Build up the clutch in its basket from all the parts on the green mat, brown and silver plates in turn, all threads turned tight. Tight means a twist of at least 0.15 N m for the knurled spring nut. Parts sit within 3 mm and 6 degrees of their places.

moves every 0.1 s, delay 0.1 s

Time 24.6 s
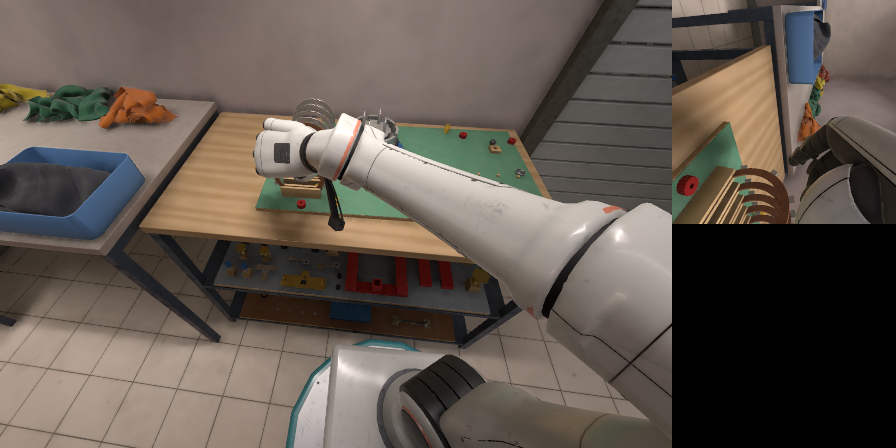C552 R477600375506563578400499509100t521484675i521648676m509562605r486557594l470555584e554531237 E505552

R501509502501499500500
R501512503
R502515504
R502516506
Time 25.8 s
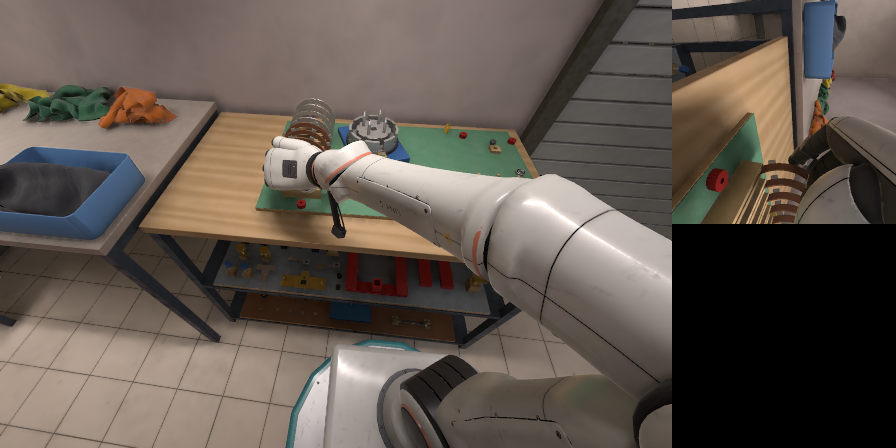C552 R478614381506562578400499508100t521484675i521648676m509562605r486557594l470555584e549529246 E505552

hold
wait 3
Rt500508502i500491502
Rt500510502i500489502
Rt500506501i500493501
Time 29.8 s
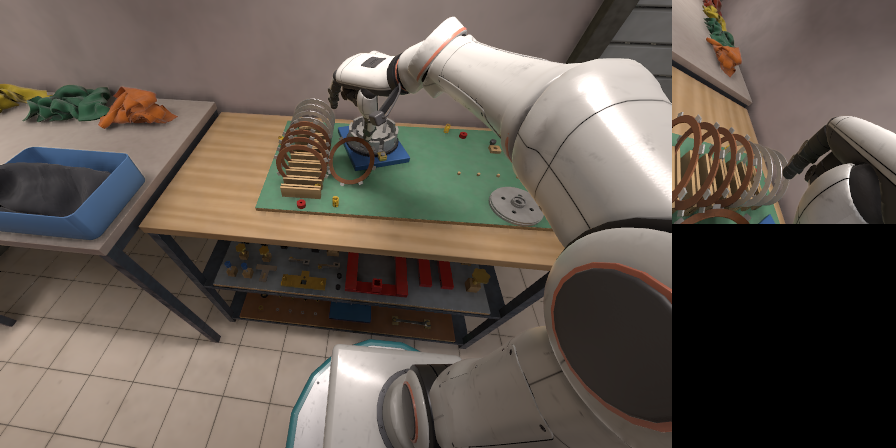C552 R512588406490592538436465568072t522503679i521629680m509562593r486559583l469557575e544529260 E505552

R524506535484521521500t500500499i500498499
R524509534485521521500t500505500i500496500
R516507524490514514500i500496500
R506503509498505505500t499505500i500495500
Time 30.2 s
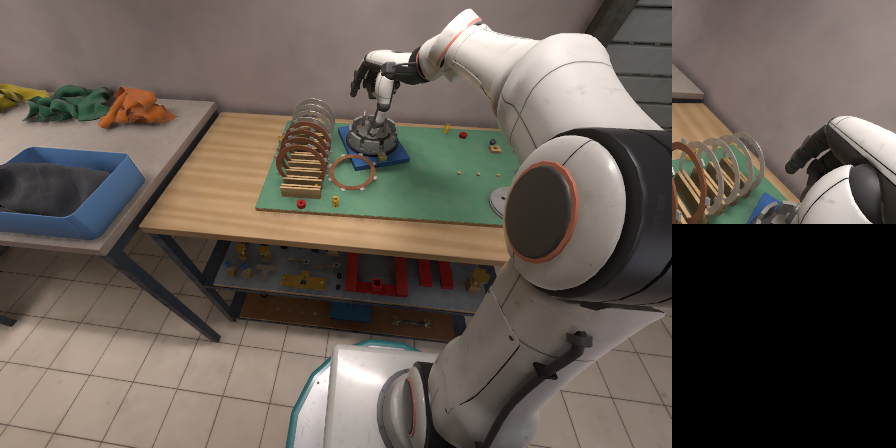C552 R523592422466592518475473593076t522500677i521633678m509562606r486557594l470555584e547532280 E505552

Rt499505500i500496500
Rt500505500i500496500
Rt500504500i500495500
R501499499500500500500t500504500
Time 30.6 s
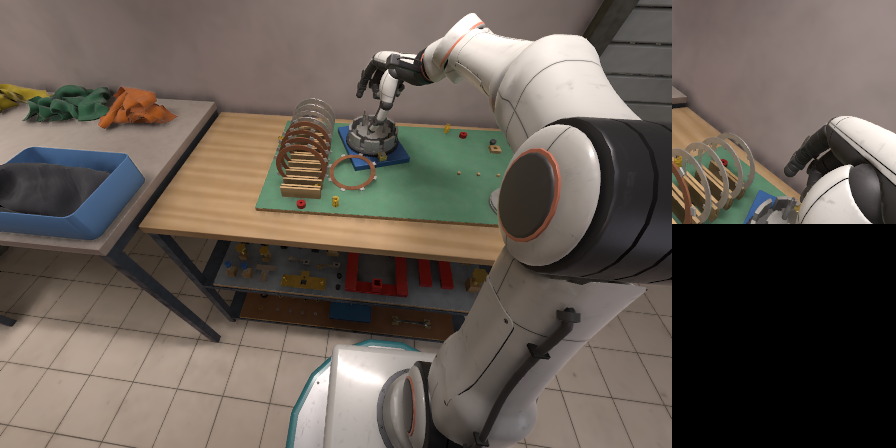C552 R523592423465592519477472593067t521506677i522627678m509562606r486557594l470555584e547532279 E505552

Rt500504500i500496500
Rt500504500i500495500
R500499499t500504500
R500498499t500493500i500508500
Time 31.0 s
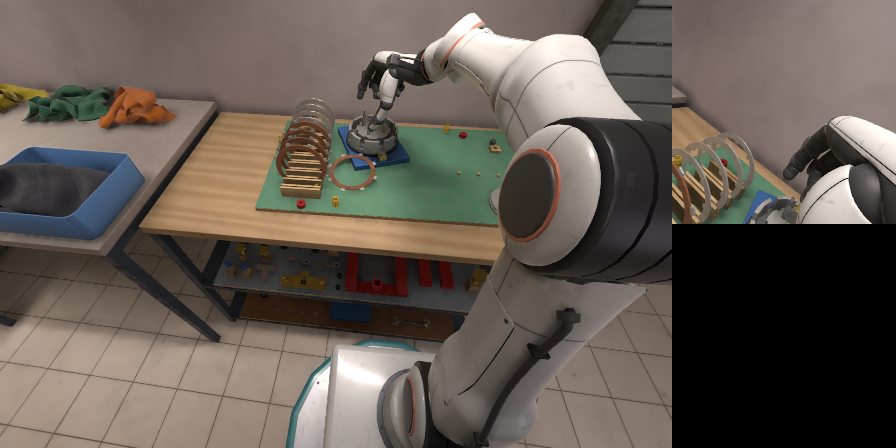C552 R523592423465592518477473594060t521510677i522621678m509562606r486557594l470555584e547532280 E505552

R500496499t500486500i500515500
R500493499t500482500i500518500
R500489499t500484499i500516498
R500487499t500487498i500512498
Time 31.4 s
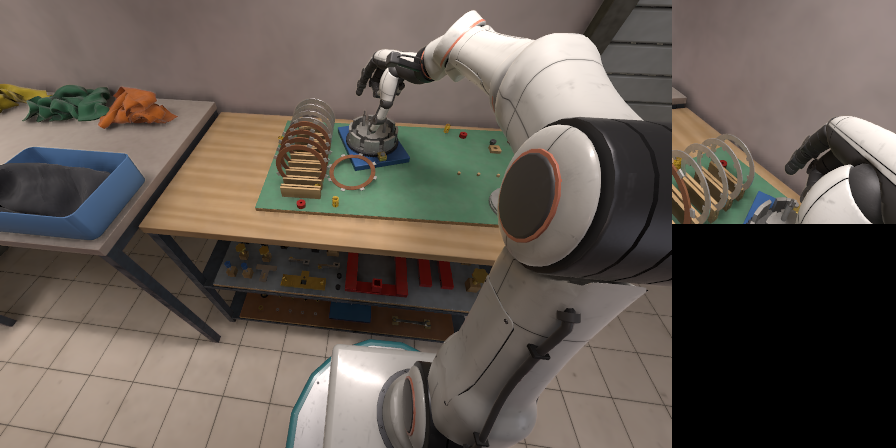C552 R523591423465592518477473593081t521497677i521636678m509562606r486557594l470555584e547532279 E505552

R500487499
R501489499
R501491499
R500495499
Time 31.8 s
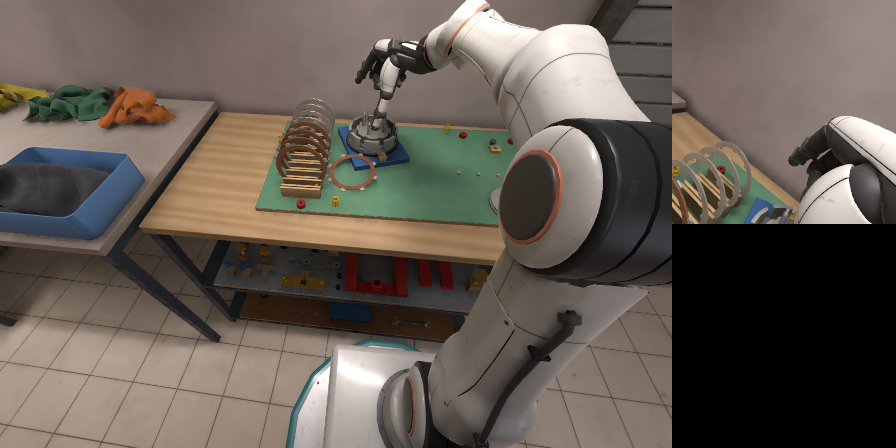C552 R523585423465592518477473593100t521484675i521648676m509562606r486557594l470555584e547532279 E505552

R500498499
hold
hold
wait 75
R498501495499498498500
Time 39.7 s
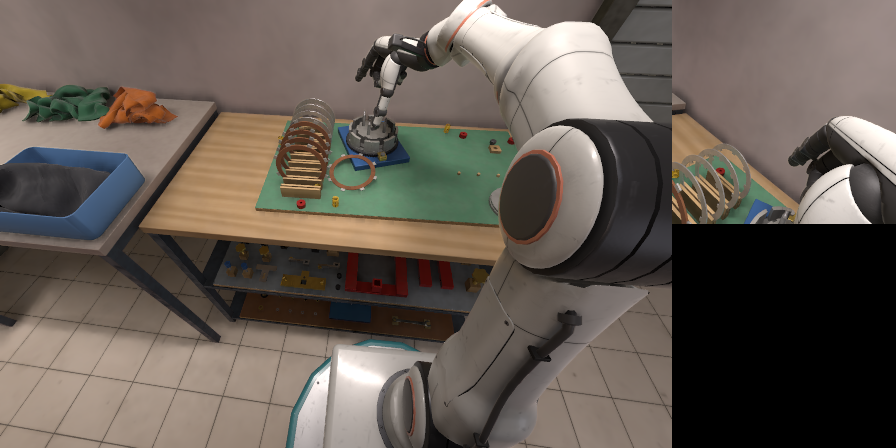C552 R523585423465592518477473593100t521484675i521648676m509562606r486557594l470555584e547532279 E505552

R495503489498495495500
R491506482497491491500
R488510477495488488500
R486516474494487486500
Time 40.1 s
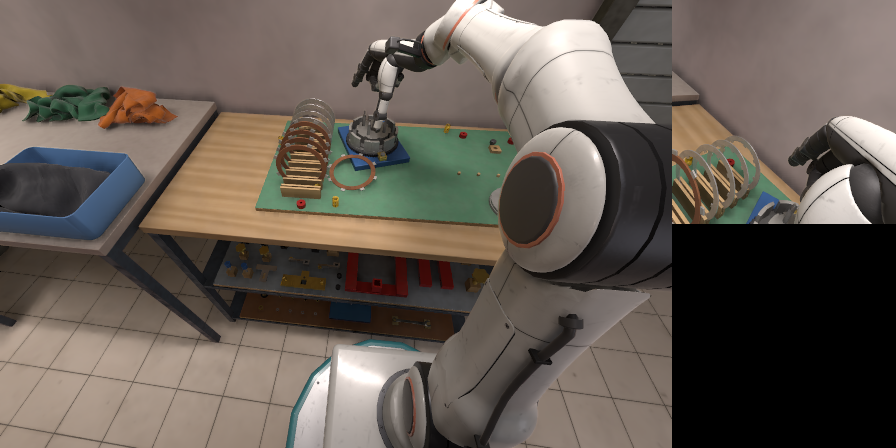C552 R520587417473595512466479592100t521484675i521648676m509562606r486557594l470555584e546531278 E505552

R486522473493487486500
R488529477494488488500
R491533483496491491500
R494534488497494494500
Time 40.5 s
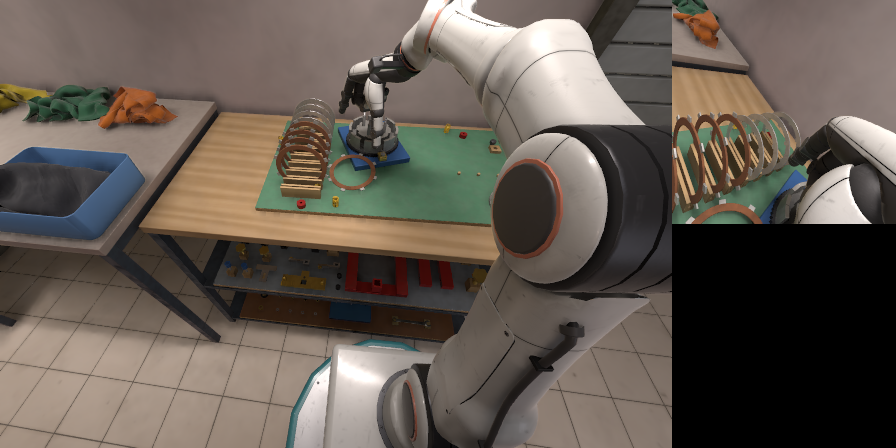C552 R516597408489599502449493586100t521484675i521648676m509562606r486557594l470555584e544531277 E505552

R497530492498496497500
R499524496
R500518498
R500511498500500500500
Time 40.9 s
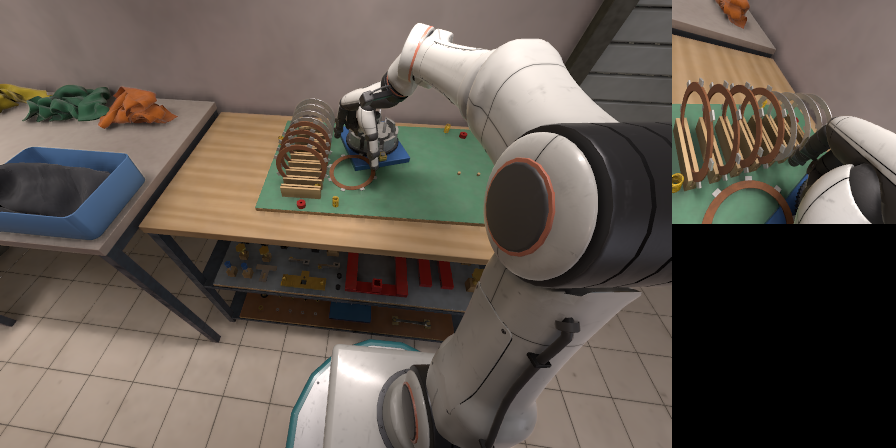C552 R515611404495600498443499582100t521484675i521648676m509562606r486557594l470555584e544531279 E505552

R501506499
hold
R500500499
hold
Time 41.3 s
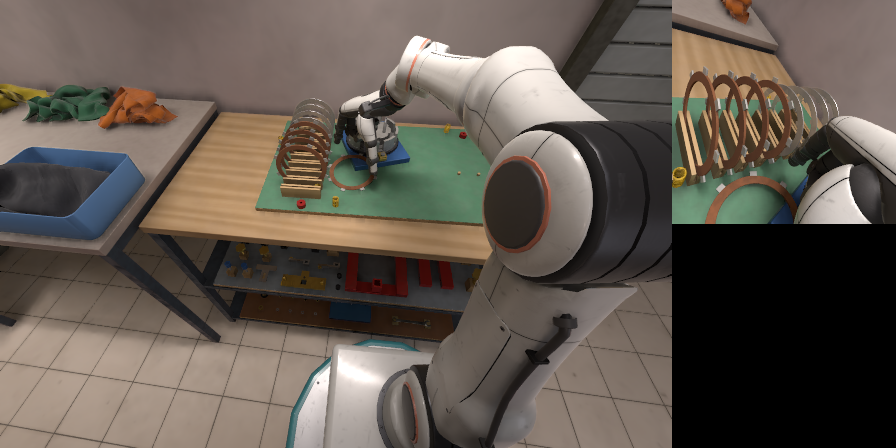C552 R515614404495600498443499582100t521484675i521648676m509562606r486557594l470555584e544531279 E505552

hold
hold
hold
hold
R500498499
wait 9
R501499499
hold
hold
hold
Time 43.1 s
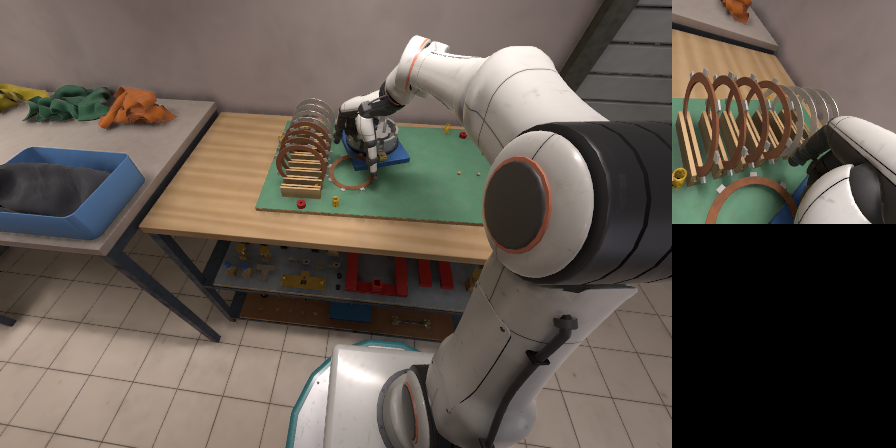C552 R514614404495600498443499582100t521484675i521648676m509562606r486557594l470555584e544531279 E505552

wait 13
R502501499500498500500
R503503499500496501500
R503506500500494502500
R504508500501493502500
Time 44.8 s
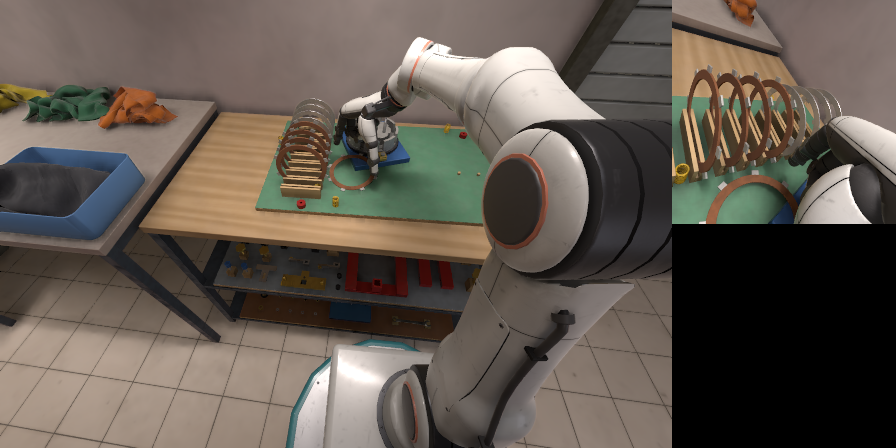C552 R515615404494600498438498579100t521484675i521648676m509562606r486557594l470555584e544532281 E505552

R503511499501494502500
R502513499500496501500
R501514499500498501500
R500514499
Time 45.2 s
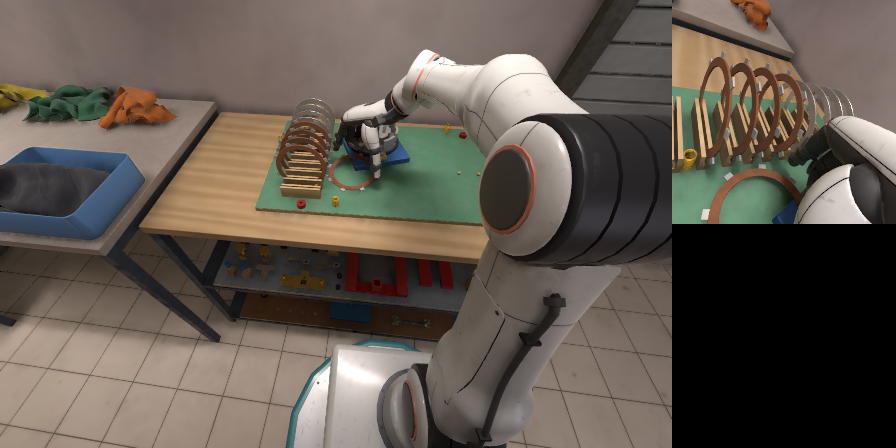C552 R516620404493600498433497574100t521484675i521648676m509562606r486557594l470555584e545533283 E505552

R500514498
R500513498
R499509499
R499506499
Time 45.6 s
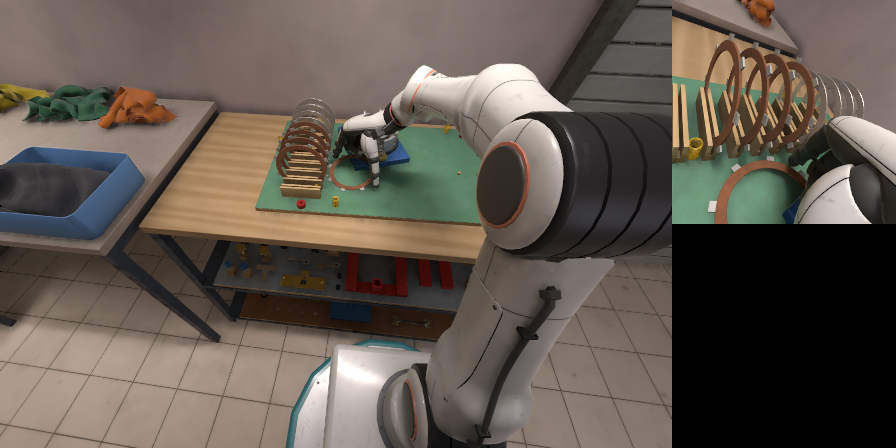C552 R515627404492600498433496574100t521484675i521648676m509562606r486557594l470555584e545533285 E505552

R500503499
R501501499
R501500499
hold
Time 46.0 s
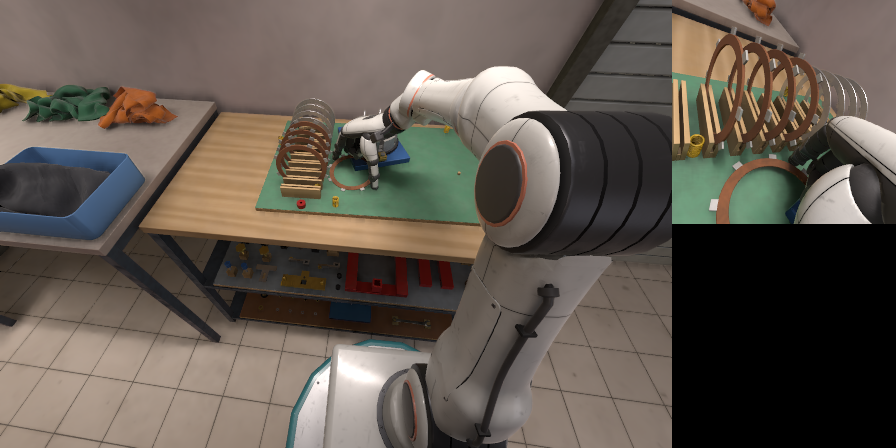C552 R515628404492600498433496574100t521484675i521648676m509562606r486557594l470555584e545533285 E505552

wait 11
Rt500509502i500498501
Rt500511502i500496502
Rt500509501
Rt500499500i500496501
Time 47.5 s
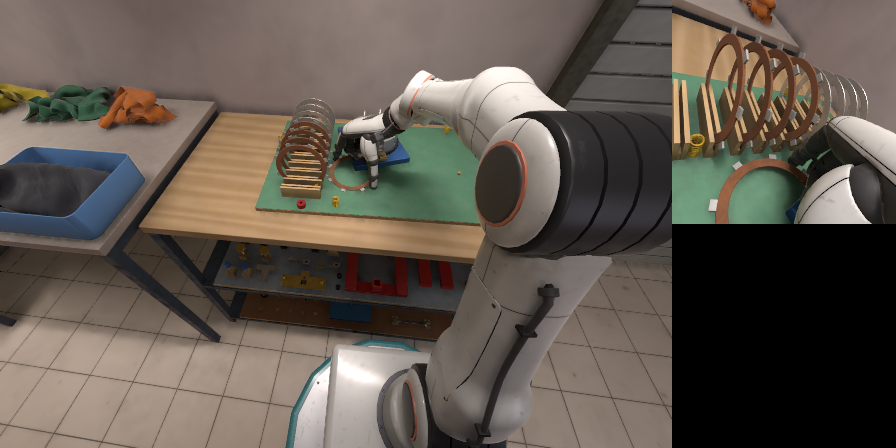C552 R515629404492600498433496574092t521491676i521647677m509562606r486557594l470555584e545533285 E505552

Rt500504502i500490503m500500497r500500498l501500498
Rt500512504i500487504m500499495r500500496l501501496
Rt500517504i500489503r500500496
Rt500518504i500488503m500500495r500500496l501501496
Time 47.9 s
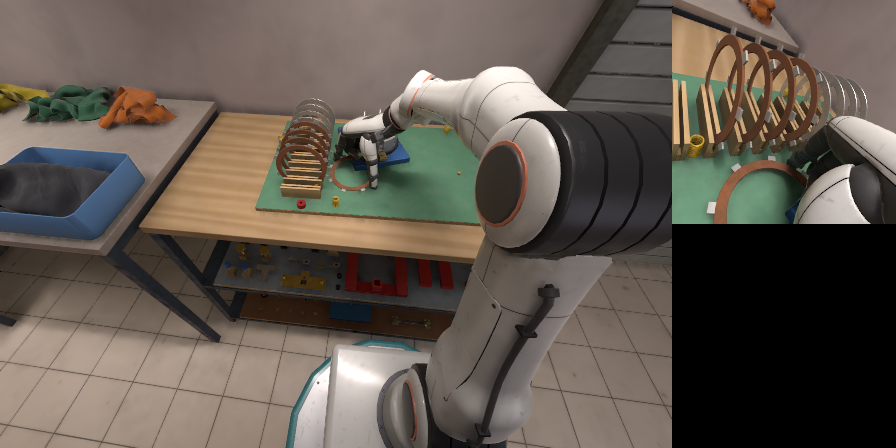C552 R515628404492600498433496574093t521488676i522642678m509562603r486557592l470556582e545533285 E505552

Rt500517503m500500495r500500496l501501497
Ri500487503m500500496r500500496l500501497
Rt500515503m500500496r499501496l500501497
Rm500500496r499501496l500501497
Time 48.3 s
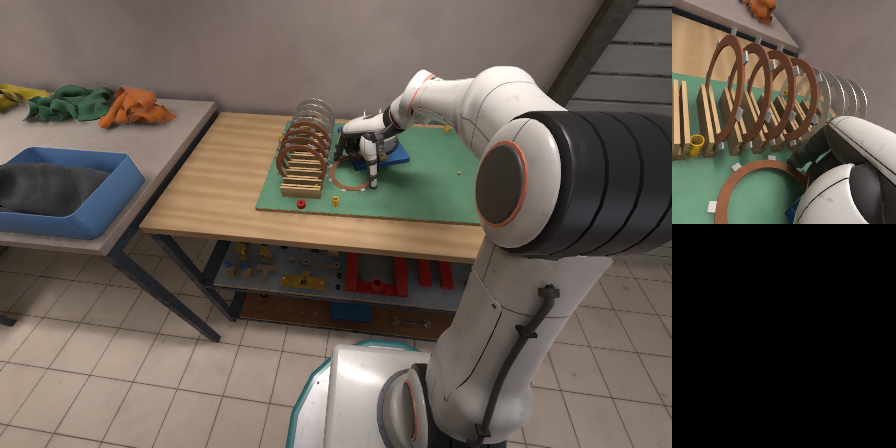C552 R515628404492600498433496574091t521490677i522643678m509561597r486557586l470557578e545533285 E505552

R500499499m500500496r500501496l500501497
R500497499t501516503m500501496r500501497l500501497
R500494500
R500491500m500502498r499502498l500501499
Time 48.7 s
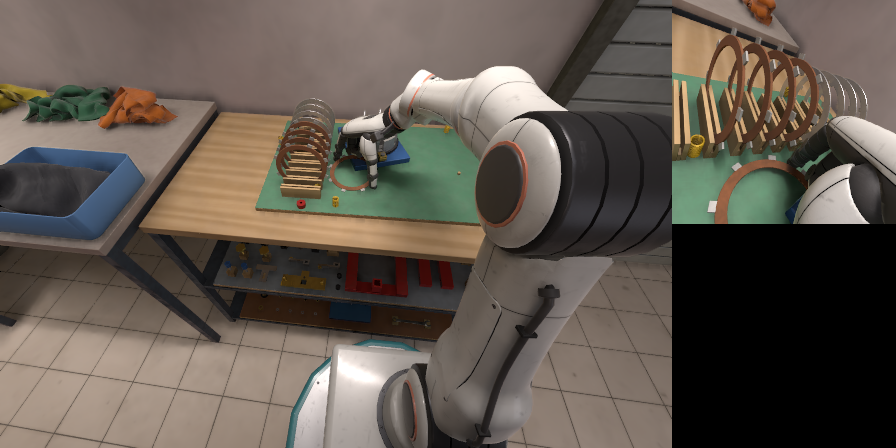C552 R515628404492600498433496574091t521490677i521643678m509562591r486558582l469559573e545533285 E505552

R500489499
R501489499
R501492499
R500495499
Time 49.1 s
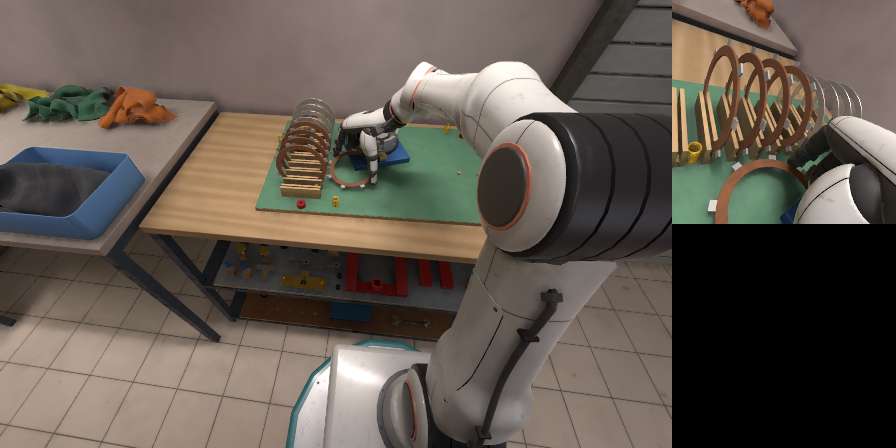C552 R515624404492600498433496574092t522491677i521644678m509564589r486560580l469560572e545533284 E505552

hold
hold
hold
R502499499
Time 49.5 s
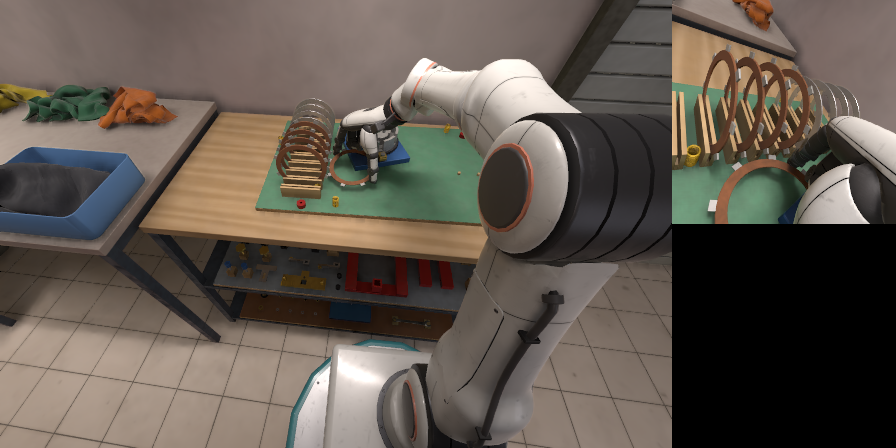C552 R515623404492600498433496574092t522491677i521644678m509564589r485560580l469560572e545533284 E505552

R504499497
R507499495
R508499494
R509497494
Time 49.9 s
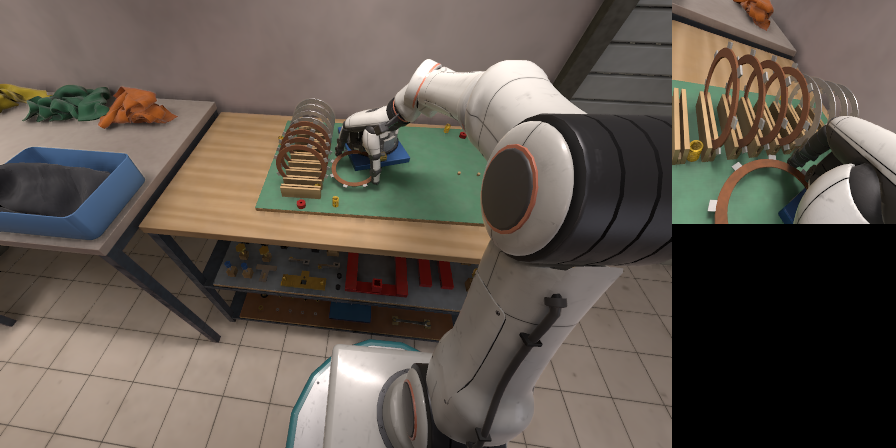C552 R518623402492600498433496574092t522491677i521644678m509564589r485560580l469560572e545532282 E505552

R511494494
R510488494
R507482495
R506475498
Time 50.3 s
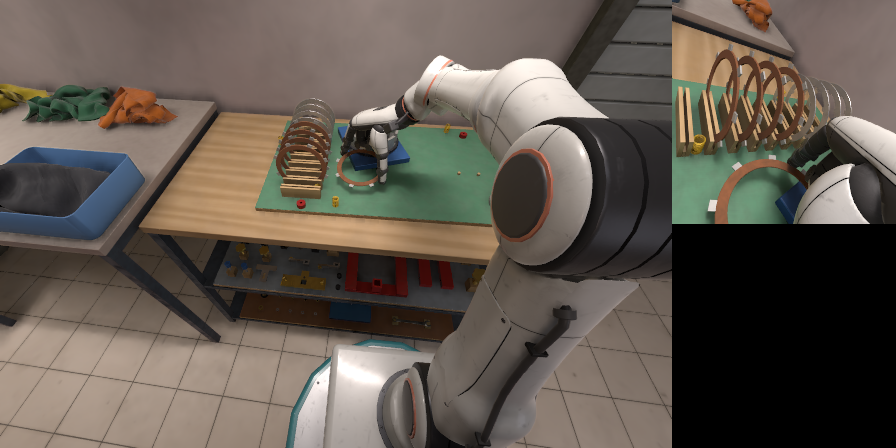C552 R521620400492600498433496574092t522491677i521644678m509564589r485560580l469560572e546532280 E505552

R505470500
R504468500
R503468501t499515503r500501499
R504471504499503500500
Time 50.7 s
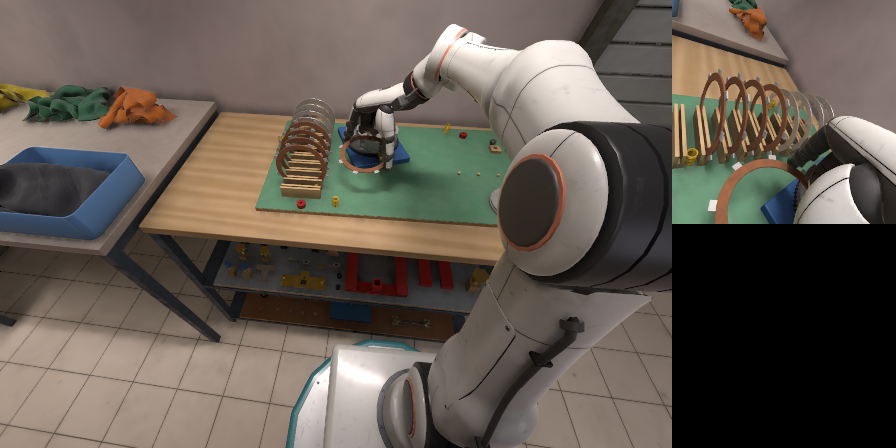C552 R523605400492600498433496574092t522491677i521644678m509564589r486560580l469560572e546531278 E505552

R505476509499507501500
R506482517499511502500
R507489524498516502500
R508495530498520502500
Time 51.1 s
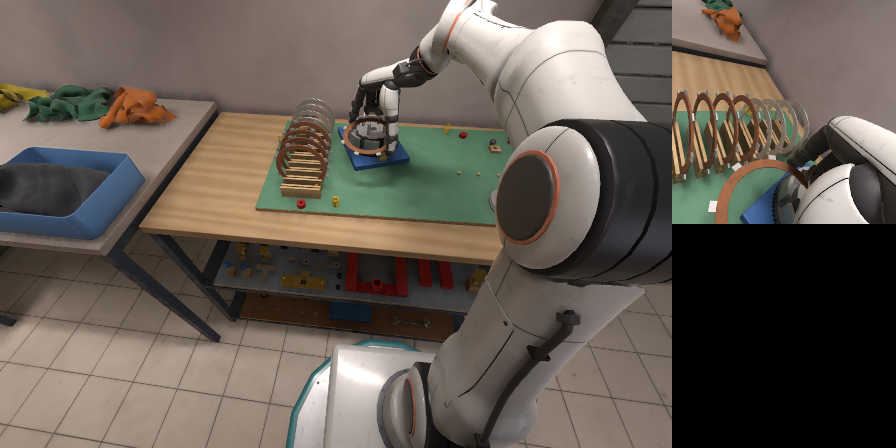C552 R525597406490599497444496583092t521491677i521644678m509564589r486561580l469560572e546532279 E505552

R509498533498522503500
R510499535498524504500
R509500535498525503500
R508500535499524502500
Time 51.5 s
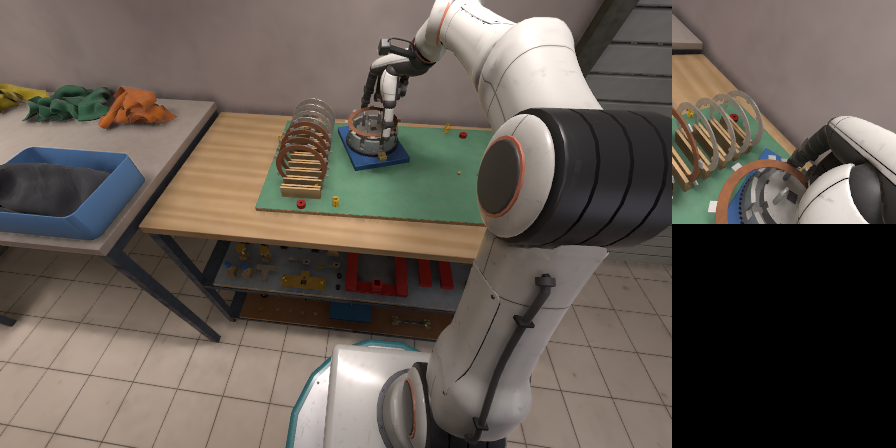C552 R529597421484599496476499597092t521491677i521644678m509564589r486561580l469560572e546534288 E505552

R508500534499523502500
R508502529499521502500
R507505524500517502500
R504507516501511501500
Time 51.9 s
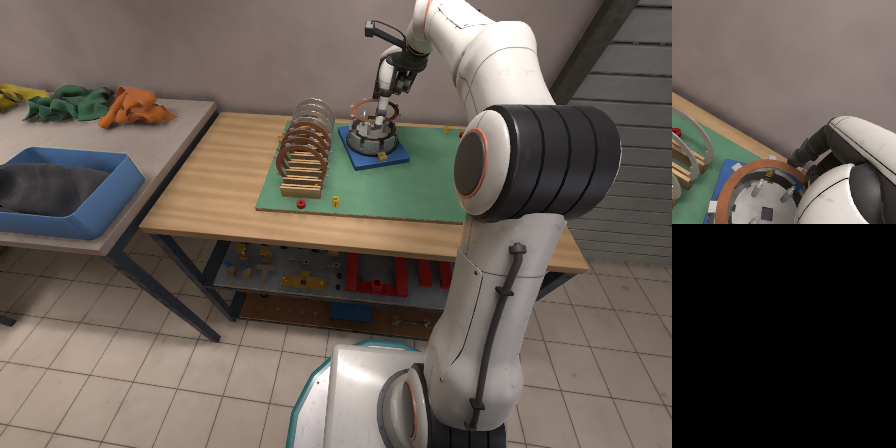C552 R529595440478598500511503599092t521491677i521644678m509564589r486561580l469560572e542536303 E505552

R502508509501507500500
R501507503t501515503
R501505500500501500500
R501502499500500500500
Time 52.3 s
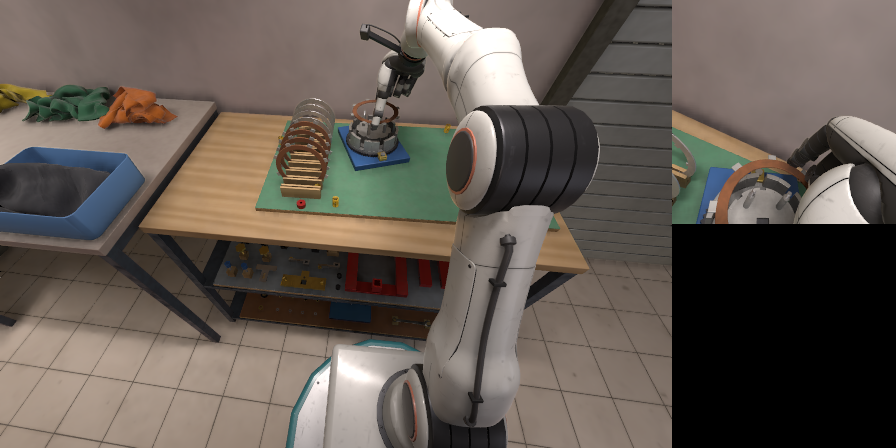C552 R529598443478598501517503598092t521491677i521644678m509564589r486561580l469560572e542537305 E505552

hold
hold
hold
R500501498
R500503498
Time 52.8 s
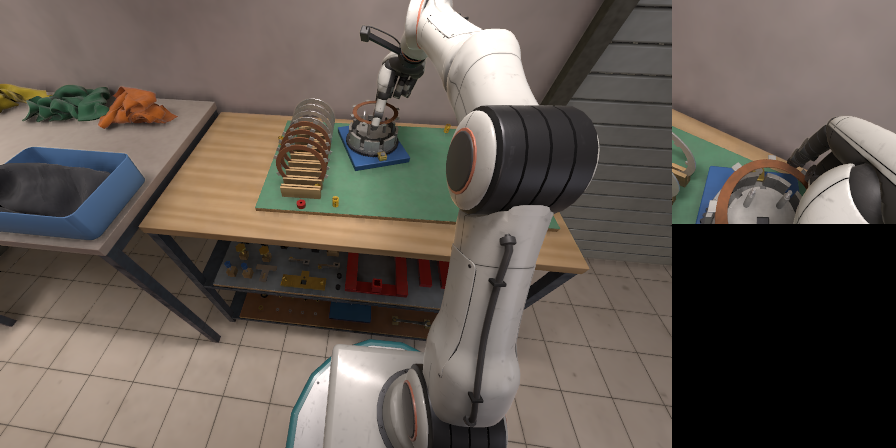C552 R529599443478598501517503598092t521491677i521644678m509564589r486561580l469560572e541537305 E505552

R501505499501500501500
R502507499
R502510498
R500511498
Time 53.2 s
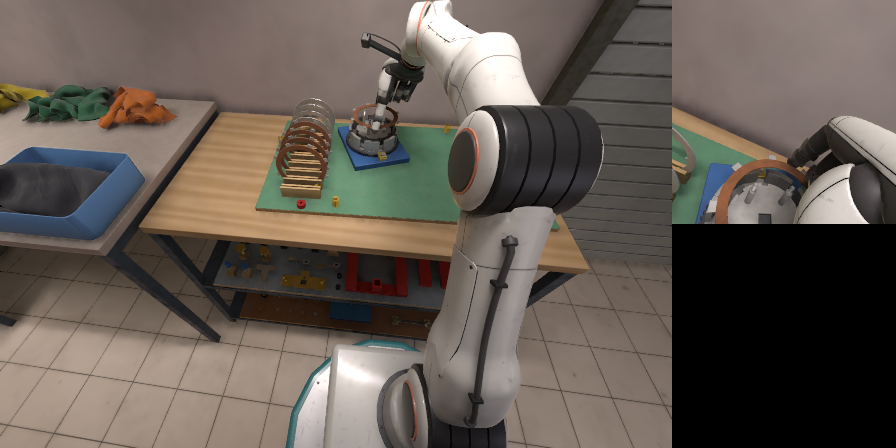C552 R529603443477597502517502599092t521491677i521644678m509564589r486561580l469560572e542537304 E505552

R500511498
R501510499
R501507499
R500505499
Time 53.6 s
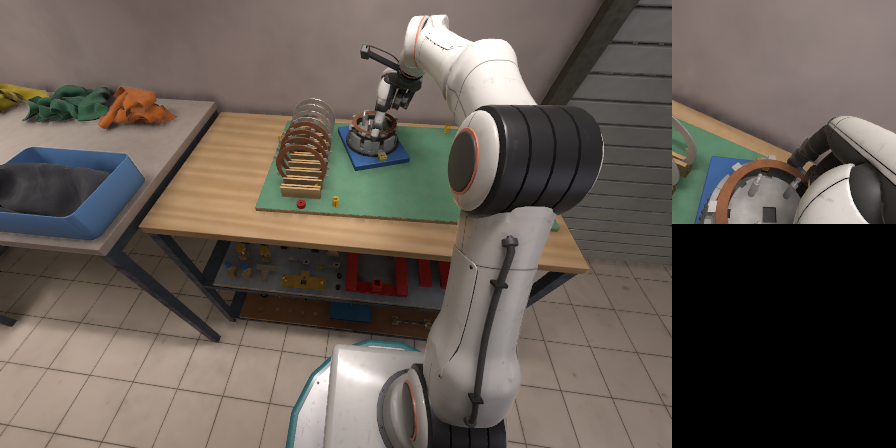C552 R530607443477597502517502599092t521491677i521644678m509564589r486561580l469560572e542537304 E505552

R500503499
R500501499
hold
hold
Rt501507502i500493502
